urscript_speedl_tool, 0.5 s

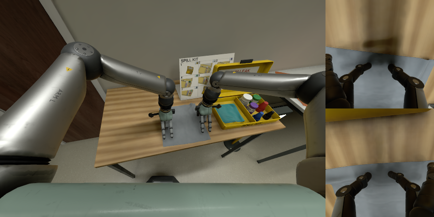R 250 618 400, 0 100 0, 15 0 -99, 38, tips 0 -28 145, 23 102 129, 0 27 147, -23 102 130. L 14 614 358, 0 100 -1, -15 1 99, 38, tips 0 29 145, 23 -102 129, 0 -27 146, -23 -102 130. Base. Head 0 52. Camera 641, 0 79 61, 100 0 0

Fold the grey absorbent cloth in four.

speedl(in_tool([-0.003, -0.002, 0.017, 0.00, 0.00, 0.00]), a=5) # right
rq_move(178) # right
set_thumb([0.000, 0.000, 0.000]) # right
set_index([0.000, 0.000, 0.000]) # right
set_middle([0.000, 0.000, 0.000]) # right
set_ring([0.000, 0.000, 0.000]) # right
speedl(in_tool([0.002, 0.004, 0.021, 0.00, -0.01, -0.02]), a=5) # left
rq_move(178) # left
set_thumb([0.000, 0.000, 0.000]) # left
set_index([0.000, 0.000, 0.000]) # left
set_middle([0.000, 0.000, 0.000]) # left
set_ring([0.000, 0.000, 0.000]) # left
set_base([0.000, 0.000, 0.000])
set_head([0.00, 0.00])
